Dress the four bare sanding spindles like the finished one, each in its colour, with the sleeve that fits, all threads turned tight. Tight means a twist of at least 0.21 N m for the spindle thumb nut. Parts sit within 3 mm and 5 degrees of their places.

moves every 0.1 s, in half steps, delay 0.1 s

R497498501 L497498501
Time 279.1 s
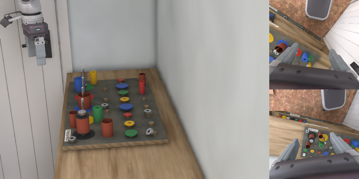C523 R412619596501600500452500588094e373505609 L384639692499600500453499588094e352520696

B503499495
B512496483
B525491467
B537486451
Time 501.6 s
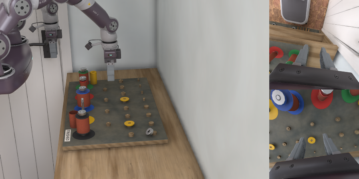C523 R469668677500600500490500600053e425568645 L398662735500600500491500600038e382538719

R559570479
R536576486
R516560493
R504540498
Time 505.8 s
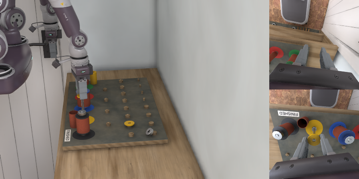C523 R443668630500600500465500594038e412549620 L398662735500600500491500600038e382538719

R498506499
R498510499
R498512499
R499510497
R498510499
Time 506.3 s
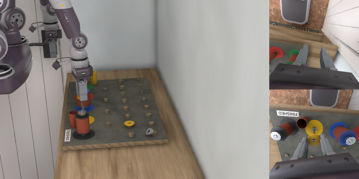C523 R443670630500600500465500594038e414551620 L398662735500600500491500600038e382538719

R498514499
R498530499
R498546499
R498554499
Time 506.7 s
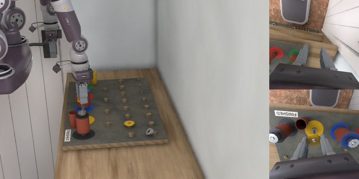C523 R443674630500600500465500594038e416554621 L398662735500600500491500600038e382538719

R498554499
R498552499
R498550499
R498536499
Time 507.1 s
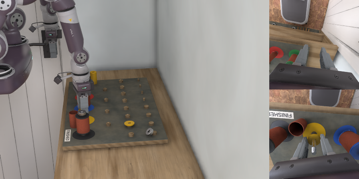C523 R443686630500600500465500594038e423562623 L398662735500600500491500600038e382538719

R498518499
R498506499
R498500499
hold
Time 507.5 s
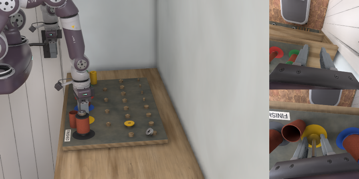C523 R443691630500600500465500594038e425567624 L398662735500600500491500600038e382538719

hold
R498498499502500501510 L525498494
R498494499 L556498487500500500508
R499474497 L584498482
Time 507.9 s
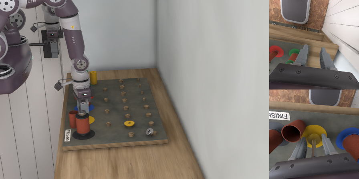C523 R443691630500600500465500594048e425567624 L401662734499600500491499600038e383538719

R499450497 L603498479
R498424496500502500500 L609498476
R497406494500504500500 L611500477
R491400476500508500500 L609510476
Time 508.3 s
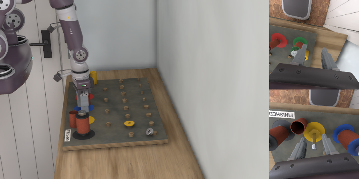C523 R443682630500600501465499594048e420559622 L419662731498600501491499600046e394541717

R482410455500512500500 L601524478
R475436432499514502500 L580544482
R467460414499514502500 L555560488
R464482403499514502500 L529558494
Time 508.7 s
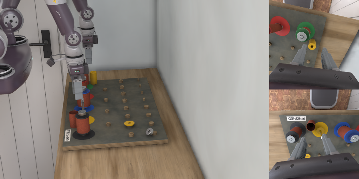C523 R440663620501600501473499596048e408545614 L441669727498600501491499600046e408549715

R462494399499514502500 L511542497
R460498398499514502500 L501520498
R460498398497512501500 L498506499499500497500
R464500407497512501500
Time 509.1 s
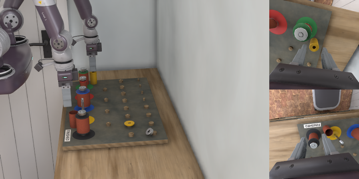C523 R432662599501600502483498599048e402542603 L444677726499600501491499600046e415556717

R469500422497510501500
R477500440497508501500
R484500460
R490500481497502501500
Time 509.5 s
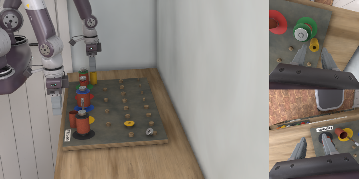C523 R427662584501600501489499599048e399541595 L444677726499600500491500600046e415556717

hold
hold
hold
L497516501
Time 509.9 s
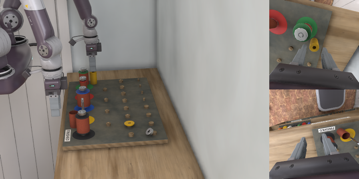C523 R426662583500600500490500599048e399542594 L444677726499600500491500600046e415556717

L497536501
L497546501
L500542500
L498532499
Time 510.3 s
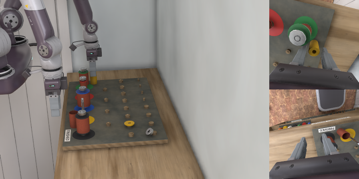C523 R426662583500600500490500599048e399542594 L444684726499600500491500600046e418561718

L497518501
hold
L498500499
L498498499
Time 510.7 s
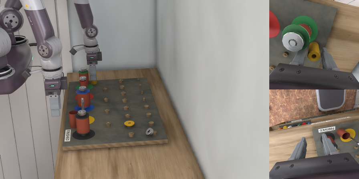C523 R426662583500600500490500599048e399542594 L444688726499600500491500600046e421565719

L498498499500500500480
hold
hold
hold
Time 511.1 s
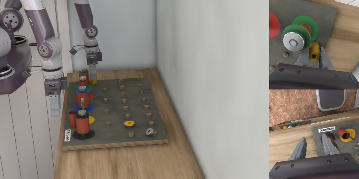C523 R426662583500600500490500599048e399542594 L444688726499600500491500600031e421565719

L497484501
L497460501500500500494
L498432499
L497410494500498500500
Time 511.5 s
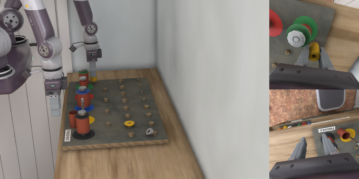C523 R427662583500600500490500599048e399542594 L444683726500600500491500600031e419562718

L497402477500496500500
L496410451500494500500
L497428426499494502500
L498448408499492502500
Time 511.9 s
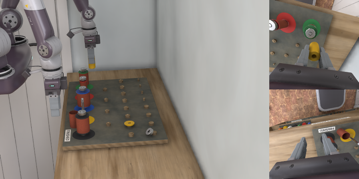C523 R426662583500600500490500599048e399542594 L443664719500600501488499599031e409548712

L497466399497492501500
L497476394497492501500
L496484391497492501500
L497488390497492501500
